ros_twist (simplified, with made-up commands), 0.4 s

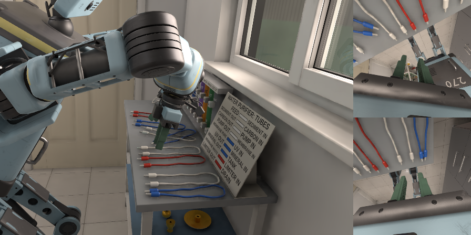R 411 -133 150, -24 0 -97, 0 -100 0, 28. L 422 59 158, -58 3 -81, -54 -76 36, 28. Base. Camera 278 -903 524, 22 91 -35, 98 -20 8

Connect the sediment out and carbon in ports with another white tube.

right_twist: {linear: {x: 0.000, y: 0.000, z: 0.000}, angular: {x: 0.00, y: 0.00, z: 0.00}}
right_gripper: {position: 0.028}
left_twist: {linear: {x: 0.000, y: 0.000, z: 0.000}, angular: {x: 0.00, y: 0.00, z: 0.00}}
left_gripper: {position: 0.028}
cmd_vel: {linear: {x: 0.000, y: -0.023}, angular: {z: 0.000}}
